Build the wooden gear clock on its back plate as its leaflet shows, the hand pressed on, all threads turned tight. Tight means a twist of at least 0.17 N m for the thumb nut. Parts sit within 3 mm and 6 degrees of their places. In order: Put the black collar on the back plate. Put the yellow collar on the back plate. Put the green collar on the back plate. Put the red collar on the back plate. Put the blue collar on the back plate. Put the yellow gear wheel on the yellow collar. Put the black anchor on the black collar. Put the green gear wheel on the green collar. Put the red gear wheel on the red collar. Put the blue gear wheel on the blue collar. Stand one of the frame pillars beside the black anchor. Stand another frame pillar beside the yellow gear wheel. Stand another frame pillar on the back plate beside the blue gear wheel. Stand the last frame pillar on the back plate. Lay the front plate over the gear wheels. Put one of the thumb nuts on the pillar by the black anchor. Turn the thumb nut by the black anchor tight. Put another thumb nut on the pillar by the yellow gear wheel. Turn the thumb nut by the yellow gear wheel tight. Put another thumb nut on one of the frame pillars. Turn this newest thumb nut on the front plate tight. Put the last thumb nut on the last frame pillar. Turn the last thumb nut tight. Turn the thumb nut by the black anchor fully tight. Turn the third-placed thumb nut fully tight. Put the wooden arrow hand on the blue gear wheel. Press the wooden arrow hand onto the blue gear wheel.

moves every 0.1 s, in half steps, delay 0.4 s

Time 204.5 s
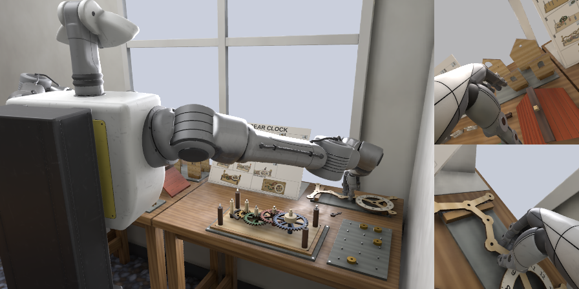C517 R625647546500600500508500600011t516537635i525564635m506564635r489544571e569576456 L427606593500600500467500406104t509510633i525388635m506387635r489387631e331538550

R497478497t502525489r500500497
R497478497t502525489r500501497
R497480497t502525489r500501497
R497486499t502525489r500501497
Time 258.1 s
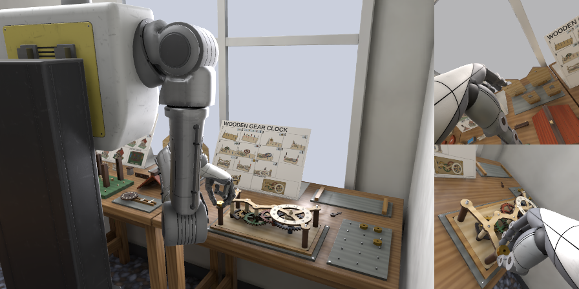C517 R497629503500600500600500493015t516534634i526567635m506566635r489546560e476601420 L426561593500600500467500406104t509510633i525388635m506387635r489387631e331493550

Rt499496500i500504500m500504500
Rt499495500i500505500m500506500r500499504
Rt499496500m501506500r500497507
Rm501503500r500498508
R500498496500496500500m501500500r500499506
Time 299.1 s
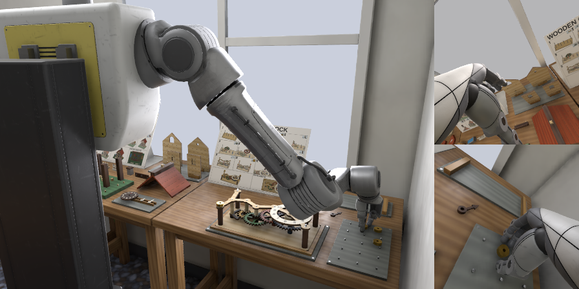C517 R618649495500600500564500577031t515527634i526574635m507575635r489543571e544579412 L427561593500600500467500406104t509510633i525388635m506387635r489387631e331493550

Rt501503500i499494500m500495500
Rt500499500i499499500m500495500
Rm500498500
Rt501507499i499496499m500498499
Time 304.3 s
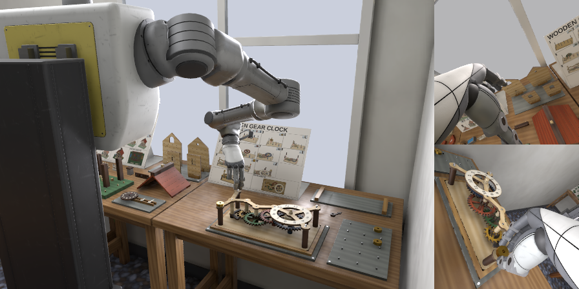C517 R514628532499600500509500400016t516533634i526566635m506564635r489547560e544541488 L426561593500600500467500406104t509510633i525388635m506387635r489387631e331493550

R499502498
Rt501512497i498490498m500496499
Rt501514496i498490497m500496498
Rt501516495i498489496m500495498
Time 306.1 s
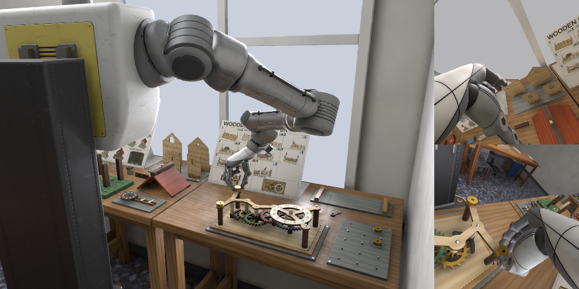C517 R514629533502600498404502528015t516534634i526566636m506564635r489547560e564547452 L426561593500600500467500406104t509510633i525388635m506387635r489387631e331493550

R498500496504624498500t501516495
R498500496504626498500t501516495
R498502496502626499500t501516495
R498500496501626497500t501516495
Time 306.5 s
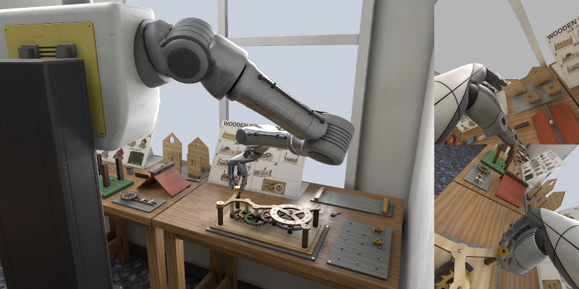C517 R515629533500600498455501589015t516533634i526565635m506564635r489547560e555568430 L427561593500600500467500406104t509510633i525388635m506387635r489387631e331493550

R498500496498626496500t501516495
R498500496498626496500t501517495e351550569
R496502495498626496500t501517495e398520588
R497500497498626496500t501517495e414504601
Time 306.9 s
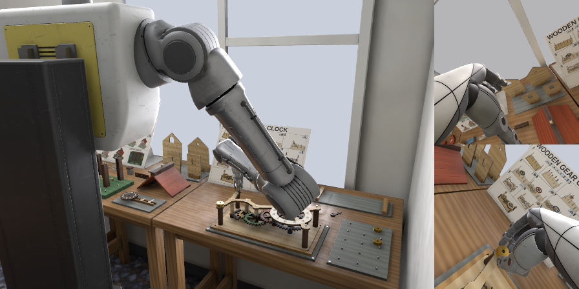C517 R515629532498600500530501596015t516533634i526565636m507564635r489547560e525591424 L427561593500600500467500406104t509510633i525388635m506387635r489387631e331493550

R499500498499626498500t501516495
R497498499499626498500t501516495
R496498500497606499500t501516495e392474604
R495500498497562499500t501517495
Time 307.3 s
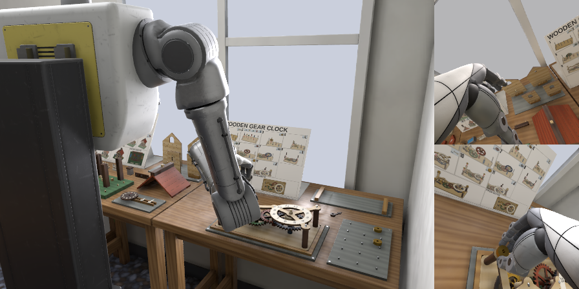C517 R515629532499600501596501528015t516533634i526565636m507564635r489547560e501598439 L426561593500600500467500406104t509510633i525388635m507387635r489387631e331493550

R497500497497522499500t501516495
Rt500515496i498488496m500495498
Rt500515496
Rt500509498i499493498m500497499
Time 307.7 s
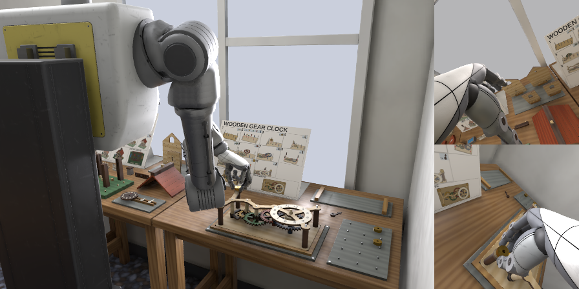C517 R514629532499600501592501460015t516534634i526566636m507565635r489547560e481595456 L426561593500600500467500406104t509510633i525388635m506387635r489387631e331493550

Rt500502500i500499500m499500500
Rt500500499i500501500m500501500
Rt500499500m500501500
Ri499501500m500501500
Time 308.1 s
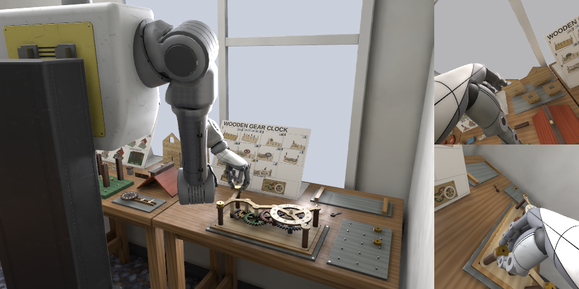C517 R514629532500600500591500458015t516533634i526566636m507564635r489547560e481594457 L426561593500600500467500406104t509510633i525388635m506387635r489387631e331493550

Rt500499500m500501500
Rt499496500i499504500m500505500
Rt499495500i500507499m500507500r500498504
Ri500506499r500497507
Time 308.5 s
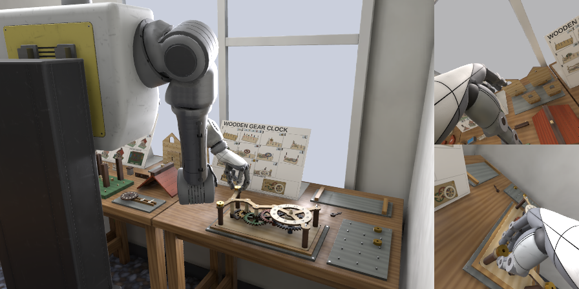C517 R514629532500600500591500458019t515532634i526569636m506566635r489547560e481594457 L426561593500600500467500406104t509510633i525388635m506387635r489387631e331493550

Rt500499500i500502499r500497507
R501498497500494500500i500499500r500499506
R501498497500480500500r500500504e522506486
R504500498502456499500r500500503e547512463
R505500496502420499500
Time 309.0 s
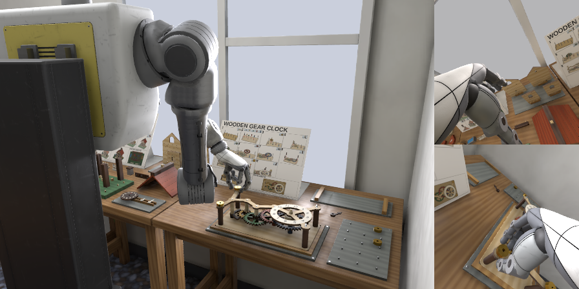C517 R514629532500600500591500458030t515527634i526575635m506573635r489544565e481594457 L426561593500600500467500406104t509510633i525388635m506387635r489387631e331493550

R502500495501394502500e592518410
R502498495501382502500
R501498497501378502500
R501498497501378502500
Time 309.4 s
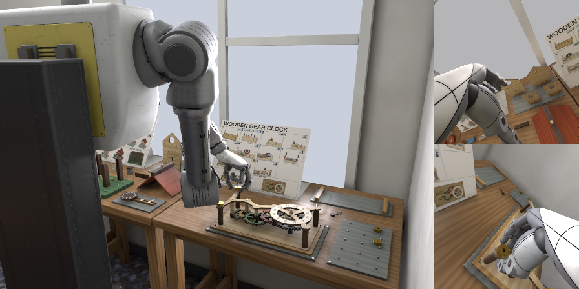C517 R514629532500600500599500488029t515528634i525573635m506573635r489544571e489597449 L426561593500600500467500406104t509510633i525388635m506387635r489387631e331493550

R501500497501378502500
R501498497503378501500
R501498497502378504500
R504496498502380504500
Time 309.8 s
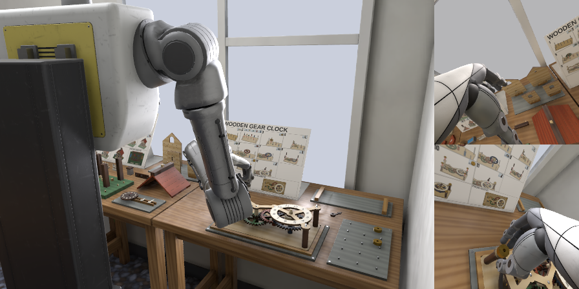C517 R514629532500600499582500557029t515528634i525573635m506573635r489543571e511597431 L426561593500600500467500406104t509510633i525388635m506387635r489387631e331493550

R504496498502380504500
R502496499502380504500
R504494500500380504500
R507494501500384504500
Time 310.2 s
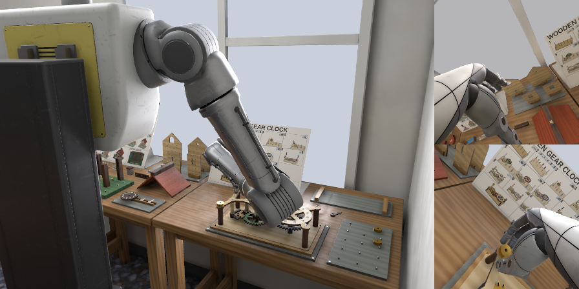C517 R514630532501600499500501600029t515528634i525573635m506573635r489544571e540582424 L427561593500600500467500406104t509510633i525388635m507387635r489387631e331493550

R507492501499386503500e537402615
R501492502499384503500e498450614
R496490502499380503500
R494492502497378503500
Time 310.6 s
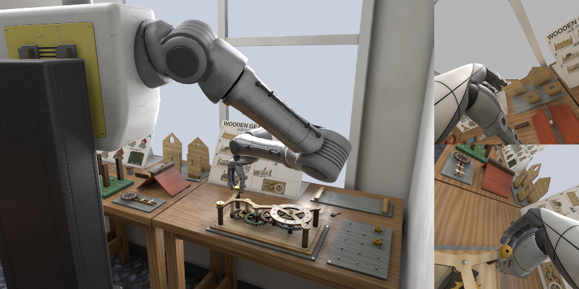C517 R514630532502600499432502574029t515528634i526573635m506573635r489544571e564554439 L427561593500600500467500406104t509510633i525388635m506387635r489387631e331493550

R494494502497378503500
R494494502498378501500
R496494502497378499500e435484609
R498496501499378498500e438474602
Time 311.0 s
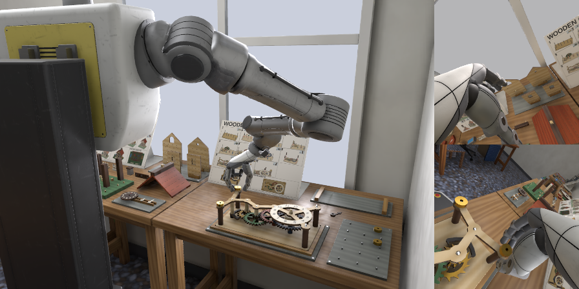C517 R515630532502600501400502501029t515528634i526573635m506573635r489544571e561547460 L427561593500600500467500406104t509510633i525388635m506387635r489387631e331493550

R498496501499378498500
R497496499499380498500
R497496499498394496500
R499496498498434496500
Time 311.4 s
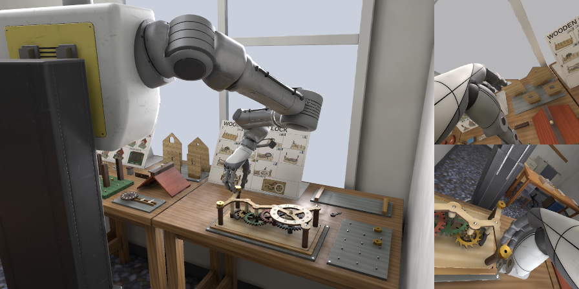C517 R515629533500600501434500425029t515528634i525573635m506573635r489544571e550544479 L427561593500600500467500406104t509510633i525388635m506387635r489387631e331493550

hold
hold
hold
hold
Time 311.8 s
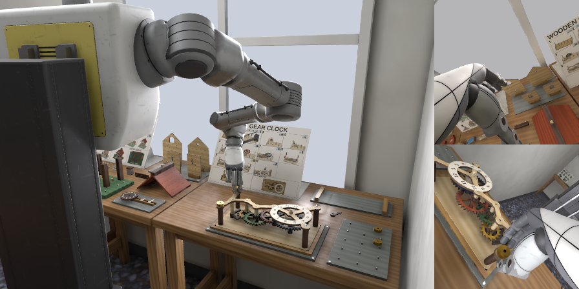C517 R514629533500600501504501400029t515528634i526573635m506573635r489544571e543542488 L426561593500600500467500406104t509510633i525388635m506387635r489387631e331493550

hold
R501498497
hold
hold
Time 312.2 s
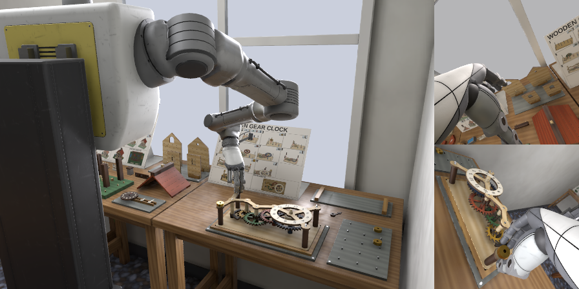C517 R514629533501600500509500400029t515528634i525573635m506573635r489544571e543542488 L426561593500600500467500406104t509510633i525388635m507387635r489387631e331493550

hold
Rt500501500i500498500m500498500
Rt501504500i500495500m500495500
hold
Ri500495500m500495500
Rt500503501i500495500m500495500
Ri500495500m500495500
Rt500499500i500497500m501500500
